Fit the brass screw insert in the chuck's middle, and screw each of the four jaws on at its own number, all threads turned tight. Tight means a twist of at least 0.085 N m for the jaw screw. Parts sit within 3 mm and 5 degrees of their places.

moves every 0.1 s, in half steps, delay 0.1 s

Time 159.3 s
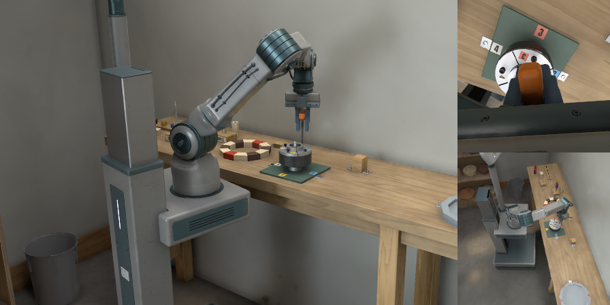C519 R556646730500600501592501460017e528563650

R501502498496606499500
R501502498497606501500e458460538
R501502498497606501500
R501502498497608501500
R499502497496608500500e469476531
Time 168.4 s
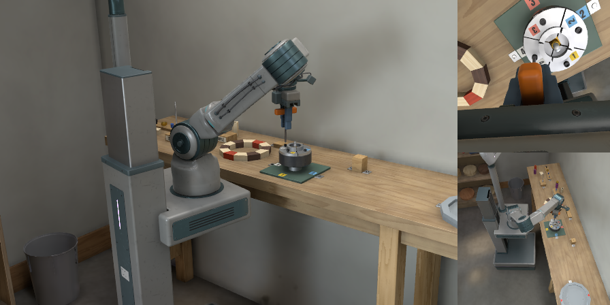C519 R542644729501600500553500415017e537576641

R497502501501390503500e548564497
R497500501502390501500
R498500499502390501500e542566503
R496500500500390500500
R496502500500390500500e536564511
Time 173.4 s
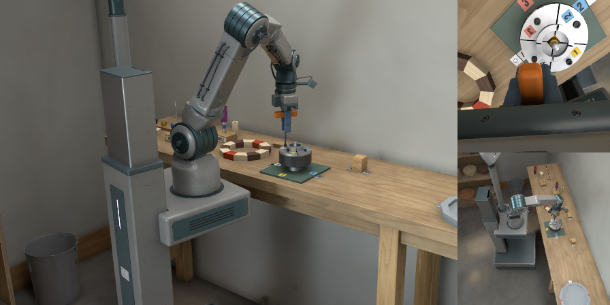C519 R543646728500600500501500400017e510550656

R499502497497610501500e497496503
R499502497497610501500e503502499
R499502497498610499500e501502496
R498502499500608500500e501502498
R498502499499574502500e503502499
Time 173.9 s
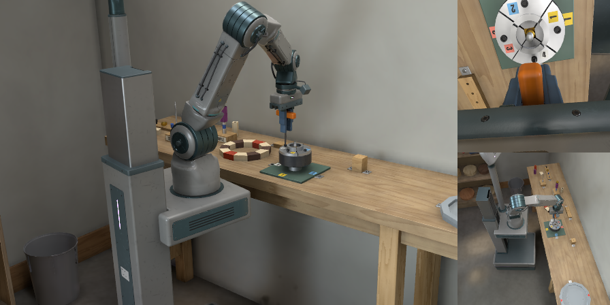C519 R543646728501600500415501447017e509550655

R499502502499530502500
R499502502500506500500
hold
hold
R500494500
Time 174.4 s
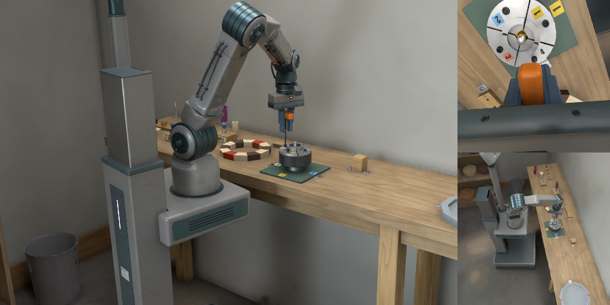C519 R542646728500600500409500459017e509550656

R500484500500496500500
R499484502500462500500
R501492503502420501500e553538462
R503500503502396501500e573554455
R504500501503390499500
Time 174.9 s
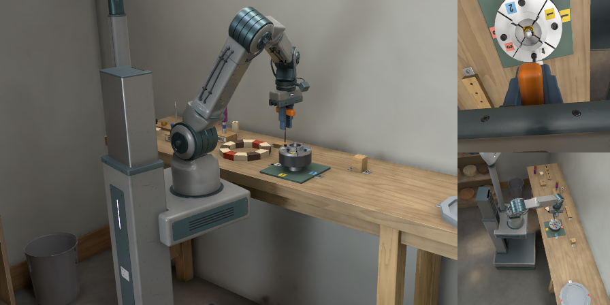C519 R543644728500600500439500421017e518556649

R500500504501390498500
R499500504500390500500e564562477
R499502504500390500500
R499502502502390501500
R497500501502390501500e555566489
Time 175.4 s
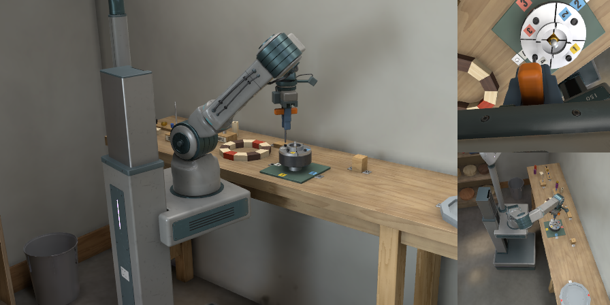C519 R542644729500600500536500407017e534573642

R497500501500390500500
R497502501501390498500e549566499
R496500500502390501500
R497500501502390501500
R497500501500390500500e540564508
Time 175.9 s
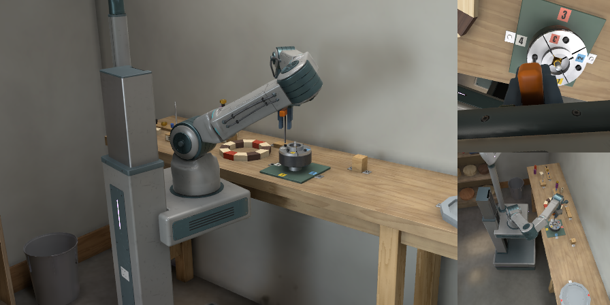C519 R542644729500600500600500492017e546590641

R496500500500390500500
R499502497500390500500
R499502497502390501500e514530503
R497502497502390501500e504514500
R497500497500390500500e503506499
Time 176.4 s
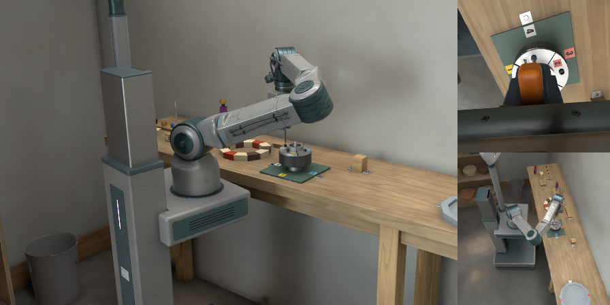C519 R541644729500600500567500574017e552601642

R499500497500390500500e499498497
R501500498502390501500e499500497
R501500496502390501500e500504496
R501502496502390501500e498498495
R503502497500390500500e499500497
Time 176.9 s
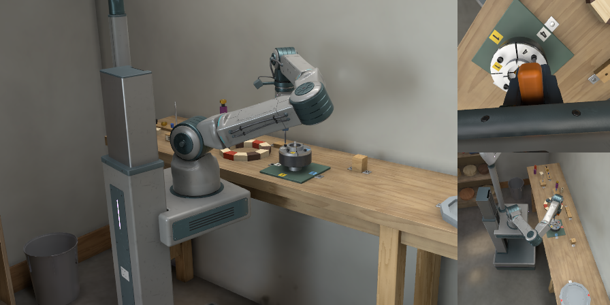C519 R541645728500600500462500593017e552602641

R503502497501390498500e501502498
R503502499502392501500e497496497
R500500500500426500500
R500500500500468500500
hold
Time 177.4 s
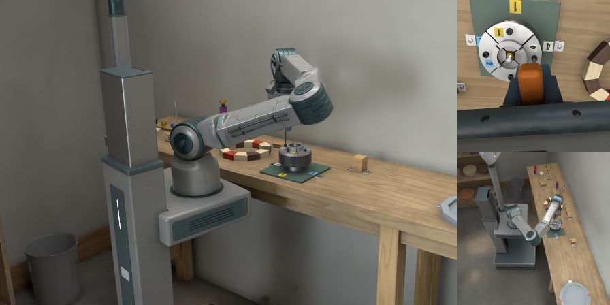C519 R542645727500600500414500552017e552602641

hold
hold
R502502501
R502504501
R500506500
R500506500
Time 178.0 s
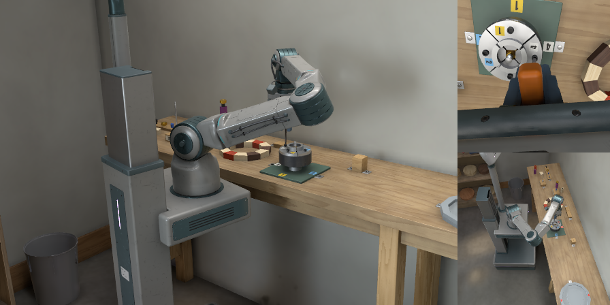C519 R542645727500600500414500552017e552602641

R500508500501508498500
R500504500501546498500
R499504502498586499500
R499502502498606499500
R499502502498612499500
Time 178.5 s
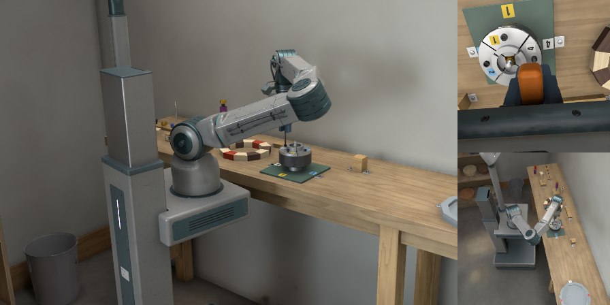C519 R542646728500600500443500582017e548594640

R499502502498612499500
R499502502498612499500
R499502502498612499500
R499502502498610499500e456440509
R499502502498610499500
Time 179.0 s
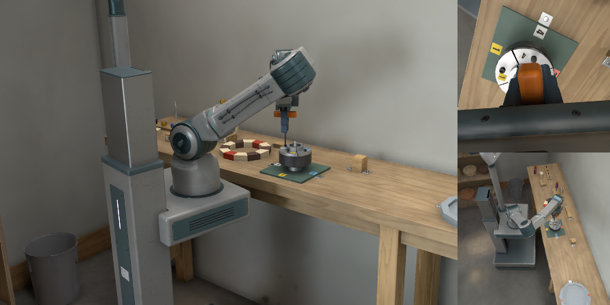C519 R541646728500600500541500591017e536576641

R501502503498610499500
R502502501500610500500
R502500501500610500500
R502500501497610501500
R502500501497610501500
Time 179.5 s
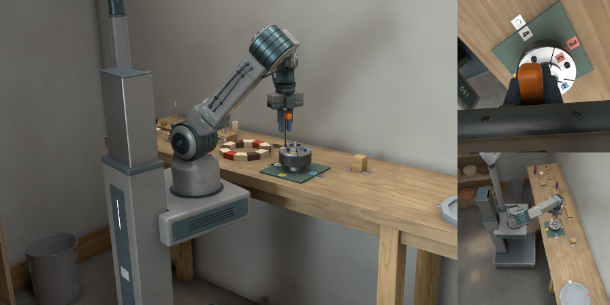C519 R542646729500600501599500513017e522560648

R502500501498610499500
R503500499498610499500
R503500499497610501500e463470529
R503500499497610501500e487488512
R501500498497610501500e503502499
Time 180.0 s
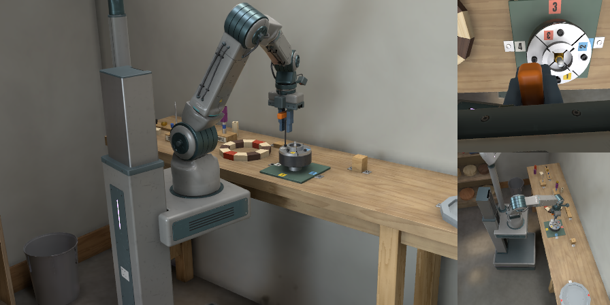C519 R543647729500600500563500422017e510550656

R501500498498610499500e504504495
R501500498498610499500e501500498
R501500498499610502500e497498501
R501500498499610502500e497498501
R499500497500610500500e501502496
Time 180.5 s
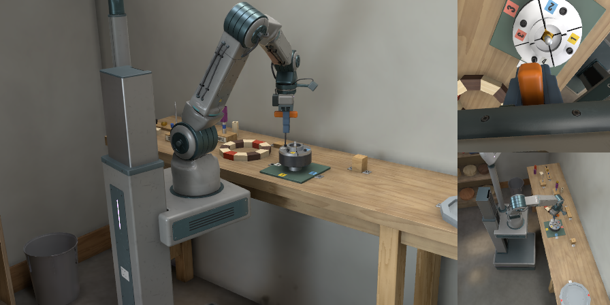C519 R543647728500600500466500406017e510550656

R498500499498610499500e501502496
R498500499499604502500e501502498
R500500500499566502500e501502498
R499500502500524500500
hold
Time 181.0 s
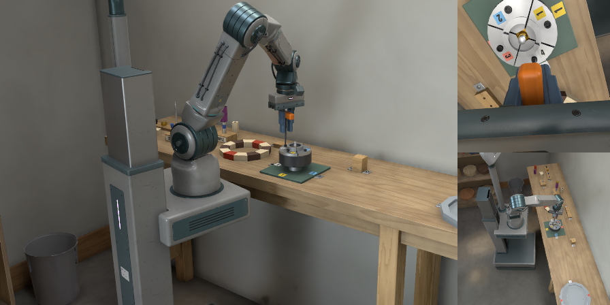C519 R543647728500600500409500459017e510550656

hold
R500490500
R502482501502492501500
R501486503502456501500
R502496501502414501500e558540460
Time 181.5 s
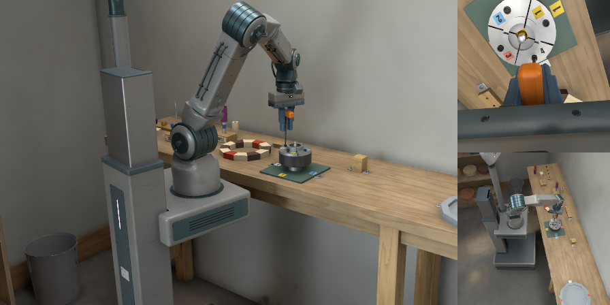C519 R543644728500600500415500447017e511551653

R503500503503394499500
R501502503503390499500
R499502504501390498500e566562471
R499500502500390500500
R500500504500390500500
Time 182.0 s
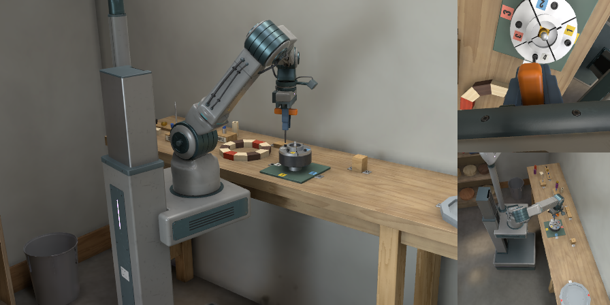C519 R543644729500600500500500400017e529567644

R499500504500390500500e558564488
R497502503502390501500
R497502501502390501500
R496500500502390501500e546564498
R496500500500390500500
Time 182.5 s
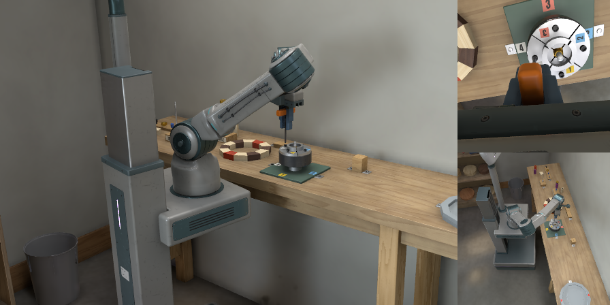C519 R542644729500600500579500439017e543584641

R497500501500390500500e543566505
R497500501503390499500
R498500499502390501500e533562508
R497500497500390500500
R496502499500390500500e515528506
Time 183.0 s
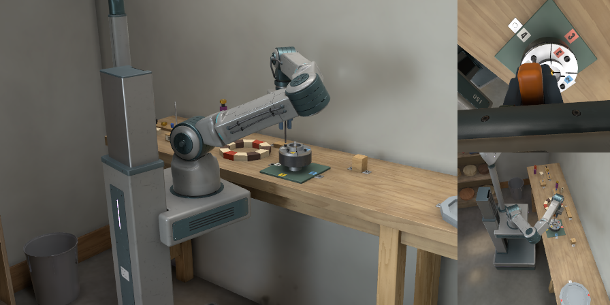C519 R542644729500600500589500545017e552600643

R497502497500390500500e503506499
R500500496502390501500e503508499
R501500496502390501500e500504496
R501502496502390501500e496496494
R499502497500390500500e501502498
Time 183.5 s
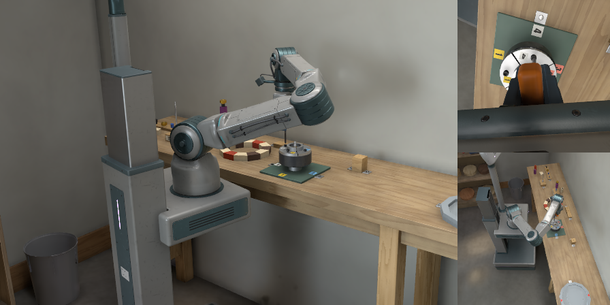C519 R541645728500600500508500600017e552602642

R501500498500390500500e501502498
R503500499502390501500e497496497
R503500497502390501500e500502496
R503502497501396498500e497496497
R503502499501434498500e495492496
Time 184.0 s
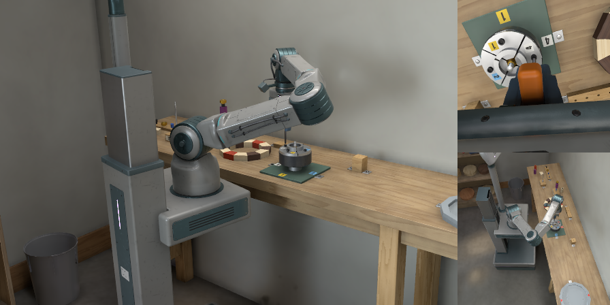C519 R542645728500600500426500568017e552602641

R500500500500476500500
hold
hold
R498500499500500500500
R498502499
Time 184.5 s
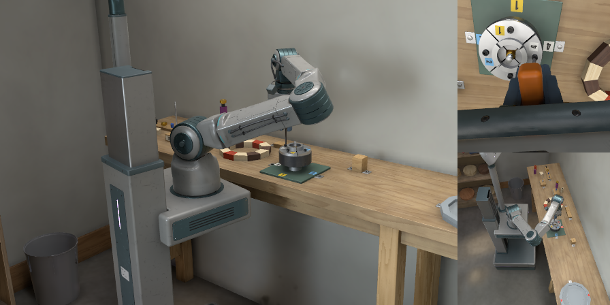C519 R542645727500600500414500552017e552601641

R498504499
R500506500
R500506500
R499506502500506500500
R499504502500544500500
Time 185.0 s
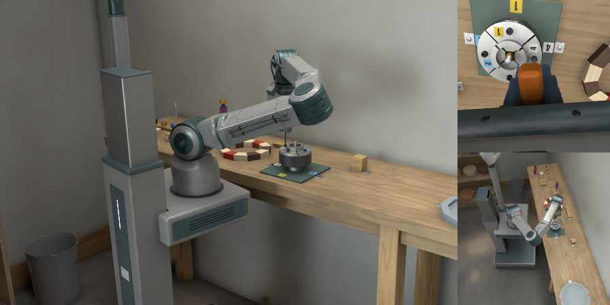C519 R542646727500600500415500552017e552602641

R497504501500586500500
R497502501498608499500
R497502501498612499500
R499502502498612499500e464438499
R499502502500612500500
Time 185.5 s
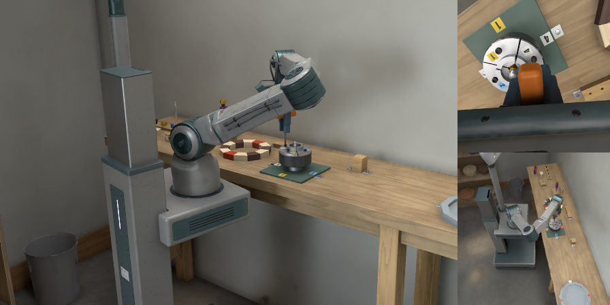C519 R541646728500600500491500600017e543586640

R499502502500610500500
R499502502498610499500
R501502503497610501500
R501502503497610501500
R501502503498610499500
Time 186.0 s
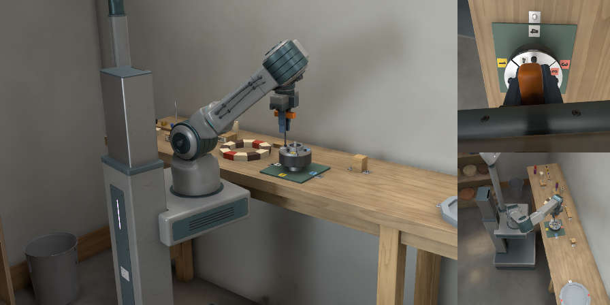C519 R541647729500600500574500568017e531569643

R502502501498610499500
R502500501498610499500
R503500499497610501500
R503500499497610501500
R501500498498610499500
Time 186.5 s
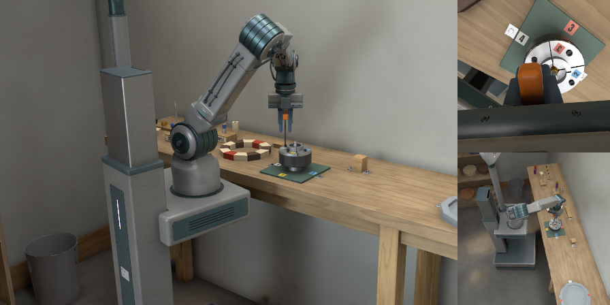C519 R542647729500600500596500473017e515554652

R501500498498610499500e462472528
R501500498497610501500e487492512
R501500498499610502500e505504498
R501500498497610501500e506504496
R499500497497610501500e503502499
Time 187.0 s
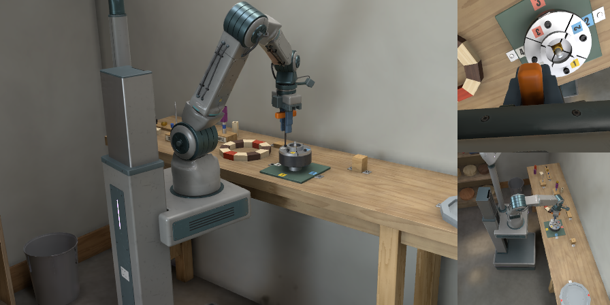C519 R543647729501600500527500404017e510550656

R499500497499610502500e497498501
R499500497499610502500e497498501
R498500499499612502500e503502497
R498500499499612502500e503502497
R498500499500602500500e501502496
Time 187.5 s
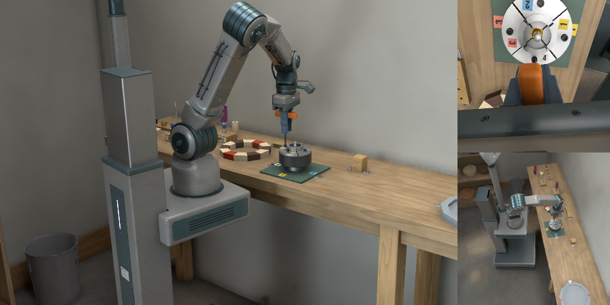C519 R543647728500600500431500427017e510550656

R497500501500564500500e503504497
R499500502500524500500
hold
hold
R499490502
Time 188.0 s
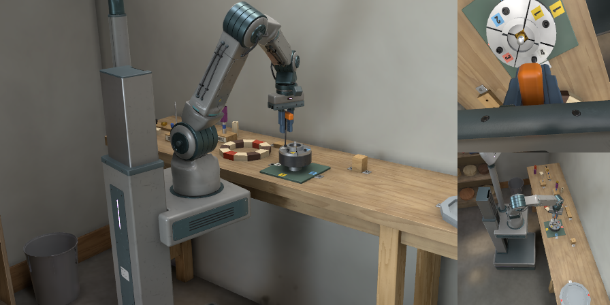C519 R542647728500600499409500459017e510550656

R499482502502492501500
R501486503502454501500
R504496501502414501500
R503500503502394501500e569554459
R500500504501390498500
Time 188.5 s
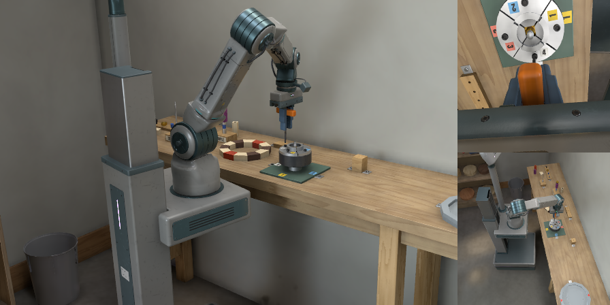C519 R543644728500600500442500419017e518557649

R500500504501390498500
R499502502500390500500e566564473
R499502502502390501500
R499502502502390501500
R497500503500390500500e555564491
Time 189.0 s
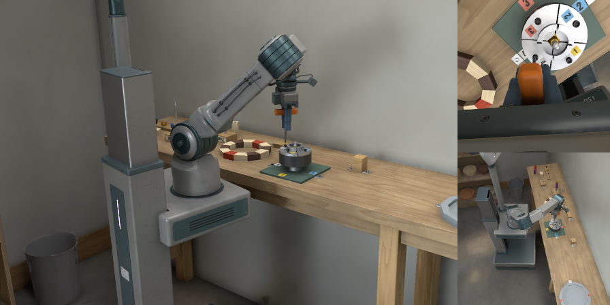C519 R543645729500600500539500408017e535574642

R497500503500390500500
R497500503502390501500
R496500500502390501500e543564499
R496500499501390498500
R498502499501390498500e538564506
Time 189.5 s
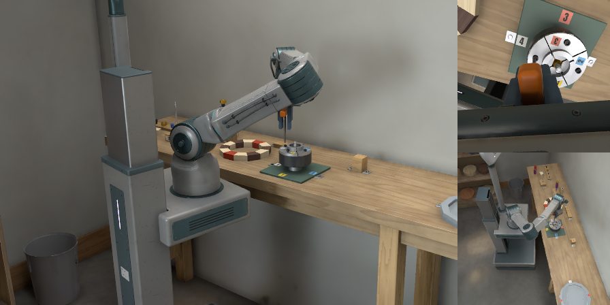C519 R542644729500600500599500486017e547590641

R496500499500390500500
R496500499499390502500e532562512
R496500499502390501500e517536506
R499502497502390501500e501504498
R500500496500390500500e499498497
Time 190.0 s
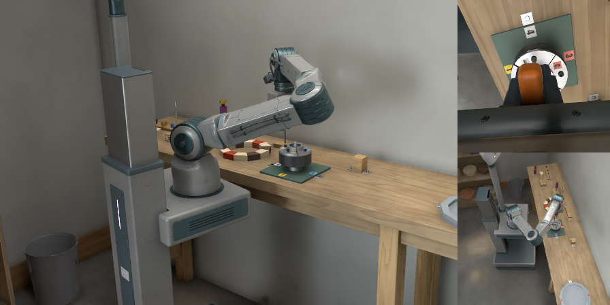C519 R541645729500600500564500577017e553601643

R499502497500390500500e501502498
R501502498502390501500e503508499
R501500496502390501500e500504496
R501502496500390500500e496494494
R501502498500390500500e501502498
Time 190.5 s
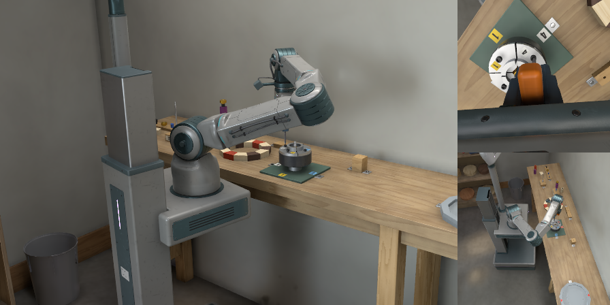C519 R541645728500600500459500591017e552602642

R501500498502390501500e502506501
R503500499502396501500e503508499
R503500499501434498500
hold
R500500500500496500500e498496499
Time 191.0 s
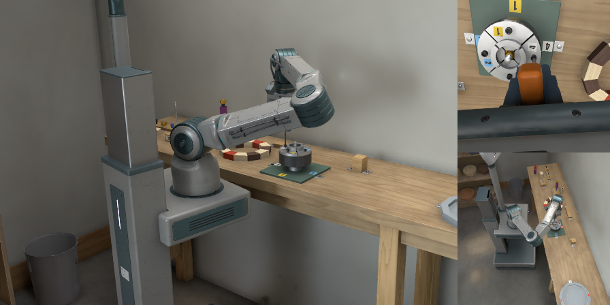C519 R542645728501600500415500552017e553604642

Re497494497
hold
hold
R501502498
hold
R501504498
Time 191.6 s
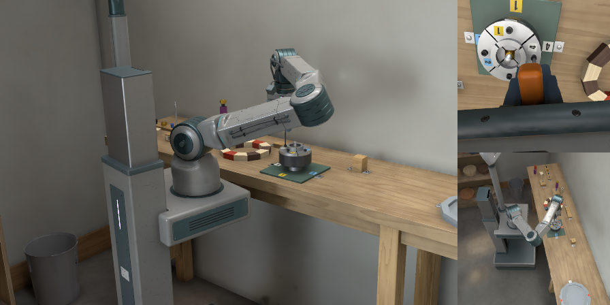C519 R542646727500600500414500552017e553603641

R500506500
R500508500
R500508500500508500500
R497504501500544500500
R497504501498582499500
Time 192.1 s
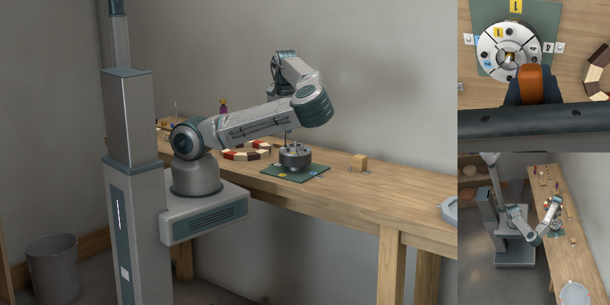C519 R542647727500600500418500557017e552602641

R497504501498602499500e474446495
R499504502500608500500
R499504502499608502500
R499504502497608501500
R499504502498608499500
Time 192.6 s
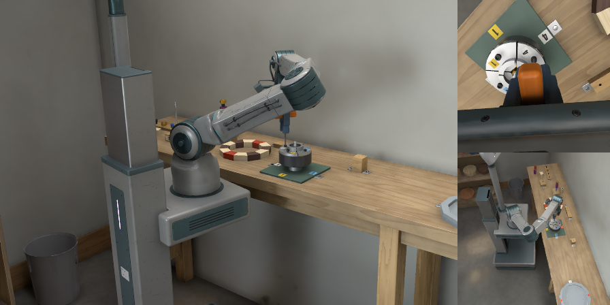C519 R541647728500600501497499600017e543586640

R499504502498608499500e459440506
R499502502497608501500
R501502503497608501500
R502502501498608499500
R502502501498606499500
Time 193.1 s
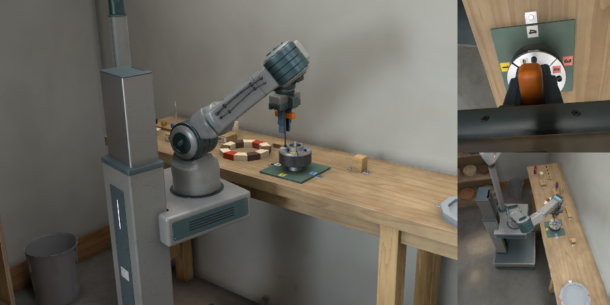C519 R541647729500600500582500558017e531569643

R503502499498606499500
R503502499497606501500
R501502498497606501500
R501502498497606501500
R501502498498606499500
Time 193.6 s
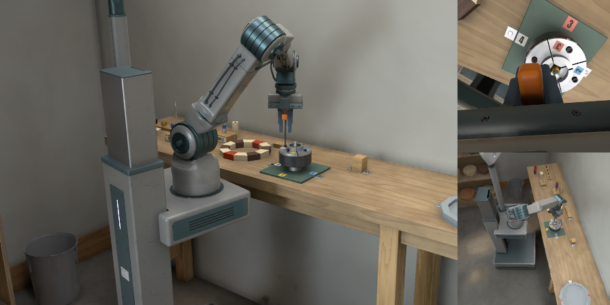C519 R542647729500600501593500464017e516555652

R501502498497606501500e458468533
R501502498497606501500e483486517
R501502496497606501500e496496505
R501502496497606501500e499500502
R499502497497606501500e497500501
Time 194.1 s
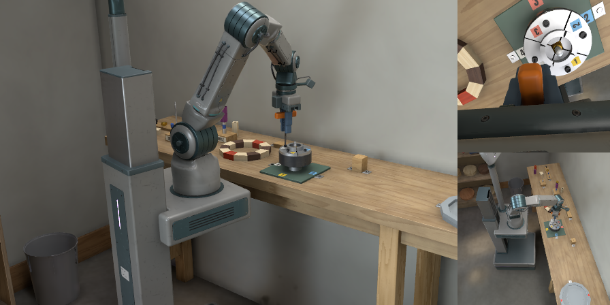C519 R543647729500600501522501402017e510550656

R499502497497606501500e497498501
R499500497497606501500e497498501
R499500497497606501500e498498499
R497502497499606502500e503502497
R496500499499606502500e498500499
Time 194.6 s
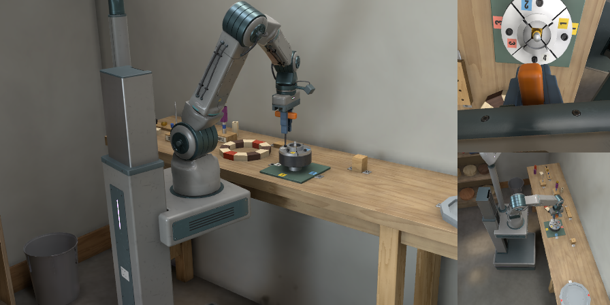C519 R543647728500600500431500428017e509550656

R496500499499600502500e479488516
R498500499497564501500
R500500500500526500500
hold
hold
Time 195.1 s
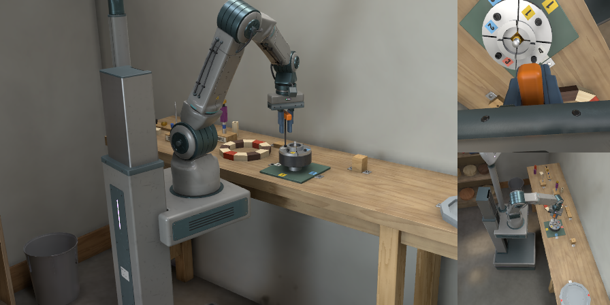C519 R542647728500600500403500476017e506548659

R500500500500492500500
R500498500500484500500
R500484500500486500500
R500472500500486500500
R501476496500456500500
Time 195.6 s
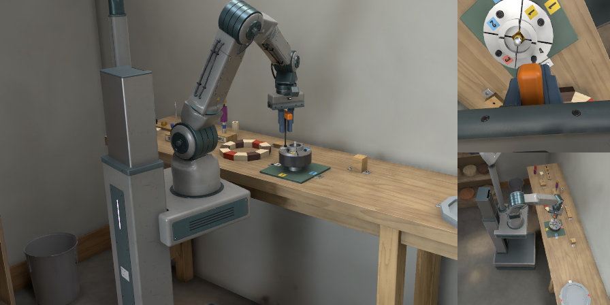C519 R542645728500600500405500468017e506548657

R501488492502420501500e549536450
R502498490502400501500e565550441
R502500490503396499500e565556447
R501500492501394498500e562558455
R500500489500394500500e560560460
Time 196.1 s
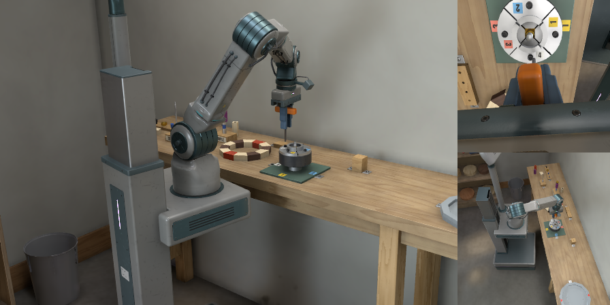C519 R542643726500600501456500410017e521561643

R499502491500394500500e556562465
R501502492502396501500e554564471
R501500492502396501500e550566474
R500500489501394498500e549566478
R499500491501394498500e547566483
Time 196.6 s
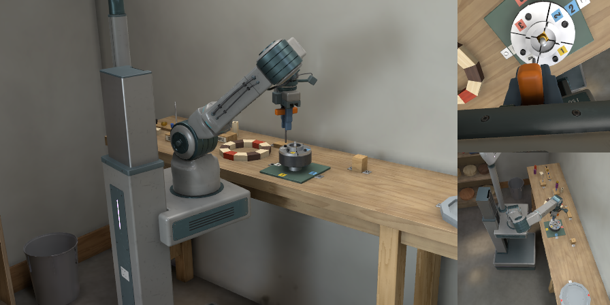C519 R542643723500600500550500413017e535578635

R499500491500394500500e543566488
R502502490500394500500e540568491
R500502489502394501500e536566494
R499500491502396501500e535564498
R499500491500396500500e528556500
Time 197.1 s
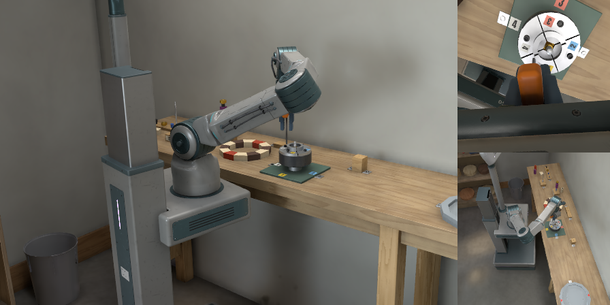C519 R542643720500600500600500493017e545596632

R501500492500394500500e511528498
R500500489500394500500e496502492
R500500489500394500500e497504490
R500500489502394501500e499510491
R502500490502394501500e493500489
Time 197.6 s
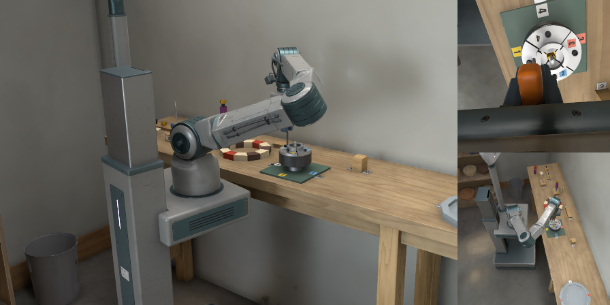C519 R542643718500600500561500579017e546601631

R500498489500394500500e490490488
R499500491501394498500e493496491
R499500491502396501500e495502490
R500500489502398501500e491496490
R501500492500402500500e497504490
